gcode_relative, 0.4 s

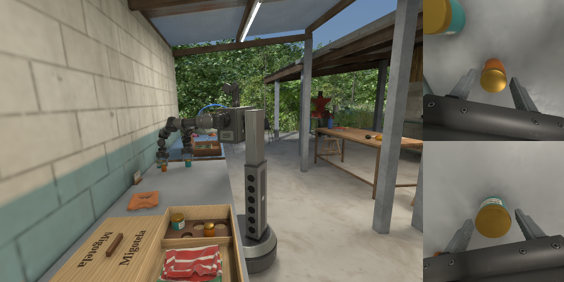R 535 98 64, 0 0 -100, -88 -47 0, 78. L 654 302 63, 0 0 -100, -97 -23 0, 64. Base. Camera -723 1487 602, 56 -81 -19, -82 -56 -5

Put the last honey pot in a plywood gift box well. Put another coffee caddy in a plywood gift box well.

T1 G91 G1 X0.8 Y-0.1 Z-17.5
T2 G91 G1 X0.0 Y-0.2 Z-18.2
